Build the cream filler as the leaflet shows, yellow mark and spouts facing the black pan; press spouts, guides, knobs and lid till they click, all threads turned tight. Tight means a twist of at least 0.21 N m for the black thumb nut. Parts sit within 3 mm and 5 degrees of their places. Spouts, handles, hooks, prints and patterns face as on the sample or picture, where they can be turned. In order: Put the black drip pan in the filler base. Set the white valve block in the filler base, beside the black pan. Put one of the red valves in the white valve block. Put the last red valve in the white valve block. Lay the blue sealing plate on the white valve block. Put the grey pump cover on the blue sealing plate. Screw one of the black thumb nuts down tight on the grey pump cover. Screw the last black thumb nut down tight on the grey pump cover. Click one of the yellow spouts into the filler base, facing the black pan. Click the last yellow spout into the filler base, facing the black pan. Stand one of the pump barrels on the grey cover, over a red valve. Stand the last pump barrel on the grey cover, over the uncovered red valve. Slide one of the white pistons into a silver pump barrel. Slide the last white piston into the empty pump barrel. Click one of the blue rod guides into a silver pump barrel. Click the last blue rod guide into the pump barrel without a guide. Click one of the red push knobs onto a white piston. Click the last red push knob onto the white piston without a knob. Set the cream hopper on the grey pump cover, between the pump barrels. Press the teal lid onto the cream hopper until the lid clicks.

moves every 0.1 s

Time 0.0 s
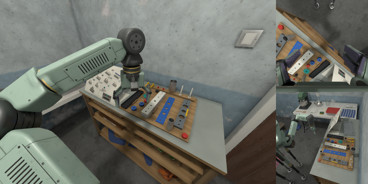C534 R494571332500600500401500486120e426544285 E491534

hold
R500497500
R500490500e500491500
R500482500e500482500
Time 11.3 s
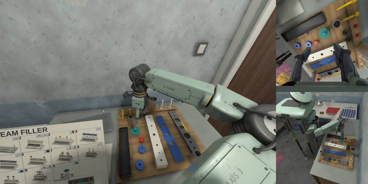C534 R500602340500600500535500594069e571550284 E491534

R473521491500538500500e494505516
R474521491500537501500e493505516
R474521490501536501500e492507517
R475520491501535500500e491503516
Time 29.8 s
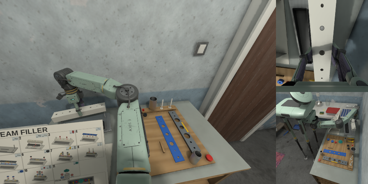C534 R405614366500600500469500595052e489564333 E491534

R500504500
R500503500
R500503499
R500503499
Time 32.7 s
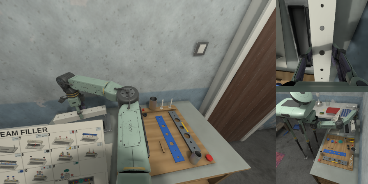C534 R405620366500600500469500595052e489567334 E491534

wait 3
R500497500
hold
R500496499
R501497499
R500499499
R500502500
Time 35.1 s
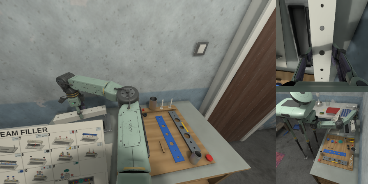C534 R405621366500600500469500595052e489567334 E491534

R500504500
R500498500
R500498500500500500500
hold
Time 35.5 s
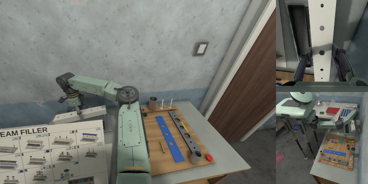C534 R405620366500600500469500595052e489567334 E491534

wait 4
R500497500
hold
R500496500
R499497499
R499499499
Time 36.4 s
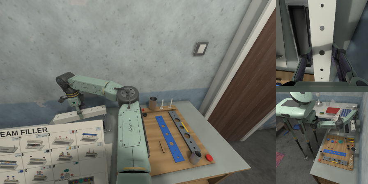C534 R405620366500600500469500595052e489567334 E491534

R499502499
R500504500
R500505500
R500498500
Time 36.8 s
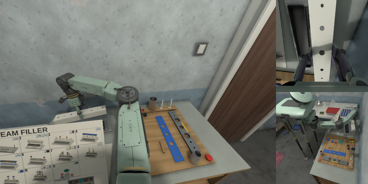C534 R405621366500600501469499595052e489567334 E491534

hold
hold
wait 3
R499498499
R499497499
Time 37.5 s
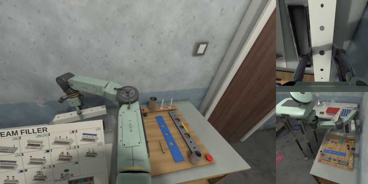C534 R405621366500600500469500595052e489567334 E491534

R500496499
R500496500
R501498500
R500501500
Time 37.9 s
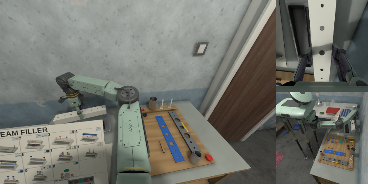C534 R405620366500600500469500595052e489567334 E491534

R500503500
R500504500
R500498500
hold
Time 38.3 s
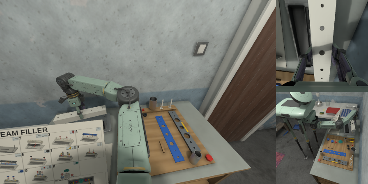C534 R405621366500600500469500595052e489567334 E491534

hold
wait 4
R501497500
hold
hold
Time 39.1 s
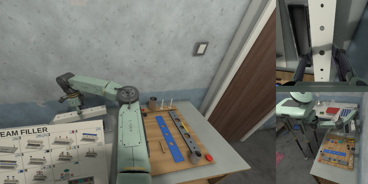C534 R405620366500600500469500595052e489567334 E491534

R500497500
R500499500
R500501500
R501503500
R501504500
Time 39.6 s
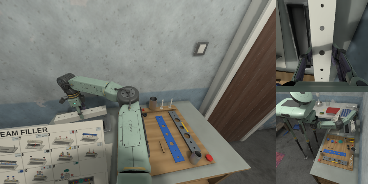C534 R405622366500600500469500595052e489567334 E491534

R500504499
R500503499
R500503499
R500503500
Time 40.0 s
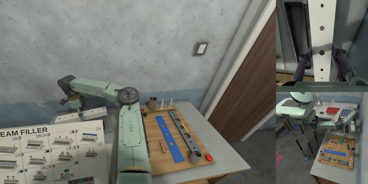C534 R405624366500600500469500595052e490569334 E491534

R500503500
R500503500
R500503499
R500503500
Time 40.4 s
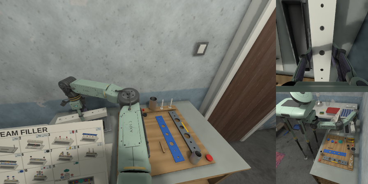C534 R405626366500600500469500595052e490570334 E491534

R500503500
R500504500
R501504499
R501503500
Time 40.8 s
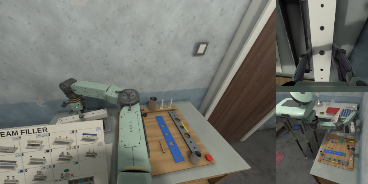C534 R405629366500600500469500595052e490571334 E491534

R500503500
R500503500
R500503500
R500503500
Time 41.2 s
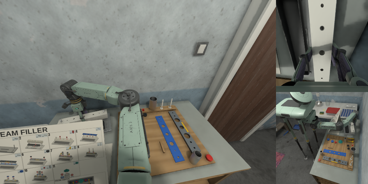C534 R405632366500600500469500595052e490572334 E491534

R500503500
R500503499
R500503499
R500503500
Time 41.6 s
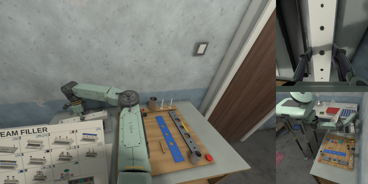C534 R405634366500600500469500595052e490573335 E491534

R500501500
hold
hold
R501501500500500500510
R501501500500500500508
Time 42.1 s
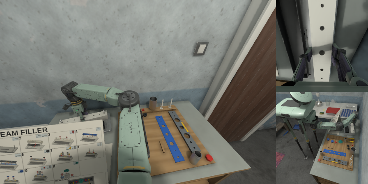C534 R405634366500600500469500595052e490574335 E491534

hold
hold
hold
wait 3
R499501500
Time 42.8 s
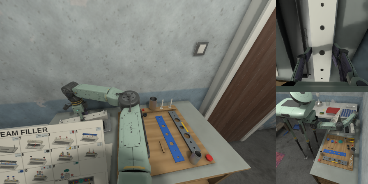C534 R405634366500600500469500595060e490574335 E491534

hold
hold
hold
R500492500
R500482500
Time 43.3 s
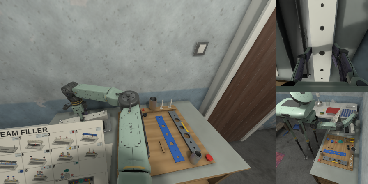C534 R405635366500600500469500595060e490573335 E491534

R502467500
R505458501
R515457504
R524465506500500500464
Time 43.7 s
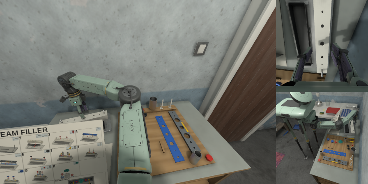C534 R408617367500600500469500595060e492565334 E491534

R527478507500502500500
R526489507500505500500
R529496508499508499500
R533498509499509499500
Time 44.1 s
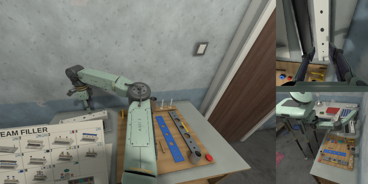C534 R420611370500600500475500597038e502562333 E491534

R541499511500509500500
R547500513500508500500
R550500514500508500500
R552500514500508500500
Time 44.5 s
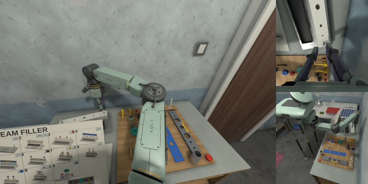C534 R440611375500600501488499599024e518561330 E491534

R550500513500508500500
R551499513499509499500
R551499514499509499500
R551499514500508500500
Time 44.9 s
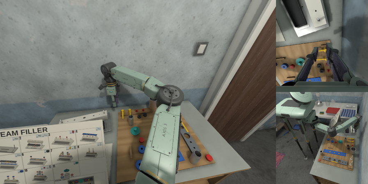C534 R460610380500600500499500600024e533561325 E491534

R549500513500508500500
R544500511500508499500
R535500509500506499500
R527500507500506500500
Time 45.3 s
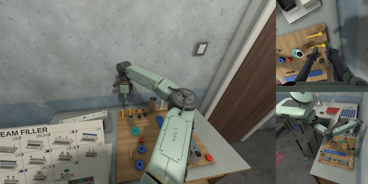C534 R482610386500600500512500599024e543562320 E491534

R520501506500507500500
R518503505500506499500
R522511506500504499500
R527519507
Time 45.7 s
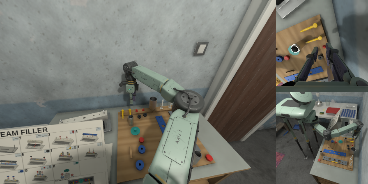C534 R491612388500600500521500598024e546563318 E491534

R522527506
R511529503
R505524501
R501515500
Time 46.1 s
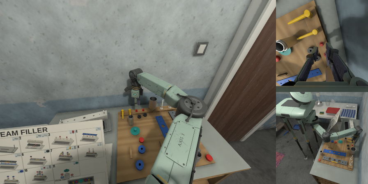C534 R497623390500600500521500598024e550569317 E491534

R500506500
hold
hold
hold
R499505499
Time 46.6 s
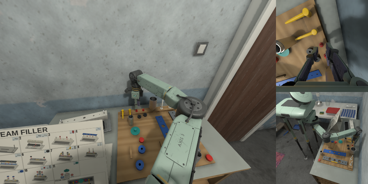C534 R498625390500600500521500598024e550569317 E491534

R499511498
R500517498
R500519499
R500515500
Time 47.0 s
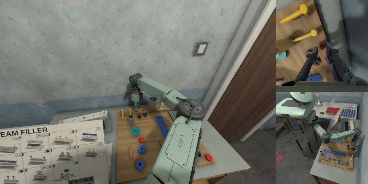C534 R497632389500600500521500598024e551572317 E491534

R500510500
hold
hold
R500500500500500500483
